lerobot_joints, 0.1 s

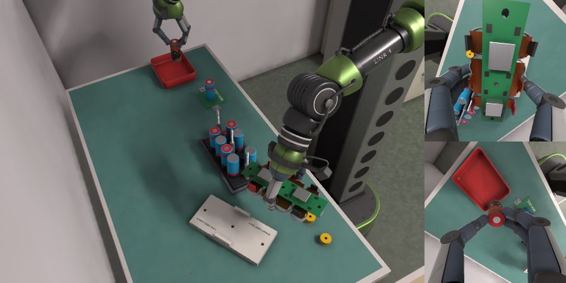R joints 24 -20 98 -11 -39 -162, 351 -352 871, 0 1 -100, -82 57 1, 23, tips 0 -20 145, 12 20 147, -12 21 147. L joints 4 -24 98 -23 -39 -143, 342 268 860, 0 0 -100, 89 46 0, 74, tips 0 45 145, 12 -46 147, -12 -46 147. Torso joints 829. Base. Camera 635 618 1557, -24 -60 -76, -90 43 -6
{"right_j1.pos": 23.6, "right_j2.pos": -20.2, "right_j3.pos": 97.6, "right_j4.pos": -11.1, "right_j5.pos": -38.7, "right_j6.pos": -162.1, "right_grip.pos": 18, "right_thumb_x.pos": 0.0, "right_thumb_y.pos": -19.6, "right_thumb_z.pos": 144.7, "right_index_x.pos": 11.5, "right_index_y.pos": 20.5, "right_index_z.pos": 146.5, "right_middle_x.pos": -11.5, "right_middle_y.pos": 20.7, "right_middle_z.pos": 146.5, "left_j1.pos": 4.3, "left_j2.pos": -24.2, "left_j3.pos": 98.4, "left_j4.pos": -23.5, "left_j5.pos": -38.9, "left_j6.pos": -143.4, "left_grip.pos": 59, "left_thumb_x.pos": 0.0, "left_thumb_y.pos": 45.1, "left_thumb_z.pos": 145.0, "left_index_x.pos": 11.5, "left_index_y.pos": -46.1, "left_index_z.pos": 146.7, "left_middle_x.pos": -11.5, "left_middle_y.pos": -46.2, "left_middle_z.pos": 146.6, "t1.pos": 828.9, "forward.pos": 0.0, "left.pos": 0.0, "turn_left.pos": 0.0}

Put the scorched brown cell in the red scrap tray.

{"right_j1.pos": 31.9, "right_j2.pos": -14.9, "right_j3.pos": 89.3, "right_j4.pos": -10.5, "right_j5.pos": -35.2, "right_j6.pos": -164.2, "right_grip.pos": 7, "right_thumb_x.pos": 0.0, "right_thumb_y.pos": -7.8, "right_thumb_z.pos": 140.9, "right_index_x.pos": 11.5, "right_index_y.pos": 10.1, "right_index_z.pos": 143.5, "right_middle_x.pos": -11.5, "right_middle_y.pos": 10.2, "right_middle_z.pos": 143.5, "left_j1.pos": 4.3, "left_j2.pos": -24.3, "left_j3.pos": 98.5, "left_j4.pos": -23.5, "left_j5.pos": -39.0, "left_j6.pos": -143.4, "left_grip.pos": 47, "left_thumb_x.pos": 0.0, "left_thumb_y.pos": 27.5, "left_thumb_z.pos": 143.1, "left_index_x.pos": 11.5, "left_index_y.pos": -31.4, "left_index_z.pos": 145.7, "left_middle_x.pos": -11.5, "left_middle_y.pos": -31.5, "left_middle_z.pos": 145.6, "t1.pos": 829.0, "forward.pos": 0.1, "left.pos": -0.2, "turn_left.pos": 0.0}
